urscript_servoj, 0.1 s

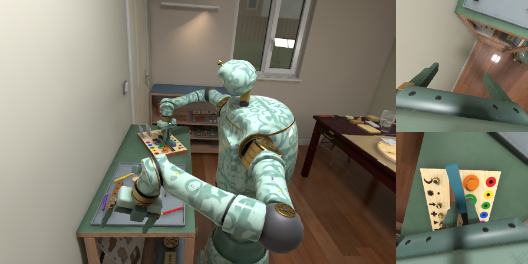R joints 72 86 -73 115 -126 98 50, 391 -436 89, 1 0 -100, 77 63 1, 20. L joints 121 80 -105 118 110 -85 -18, 486 372 220, 42 -9 -90, -90 -16 -41, 105. Torso joints 298. Base. Camera 367 873 735, -11 -90 -41, -99 10 6
servoj([1.2624, 1.4928, -1.2803, 2.0026, -2.1993, 1.7054, 0.8776]) # right
rq_move(208) # right
servoj([2.1160, 1.3977, -1.8249, 2.0652, 1.9200, -1.4890, -0.3094]) # left
rq_move(11) # left
set_torso([0.298])
set_base([0.000, 0.000, 0.0000])

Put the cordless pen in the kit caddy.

servoj([1.2193, 1.5383, -1.2925, 1.9682, -2.1652, 1.6236, 0.9873]) # right
rq_move(217) # right
